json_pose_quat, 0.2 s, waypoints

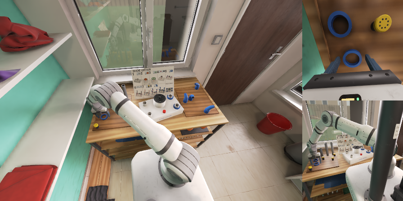R 558 448 26, 0 1 -100, -6 -100 -1, 79. Base. Head -12 49. Camera 0 135 790, 65 -13 -75, -20 -98 0
{"arm": {"position": [0.558, 0.448, 0.026], "rotation": [0.003, -1.000, 0.028, 0.000], "gripper": 0.079}, "base": [0.000, 0.000, 0.000], "head": [-0.201, 0.852]}

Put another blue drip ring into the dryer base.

{"arm": {"gripper": 0.046}}
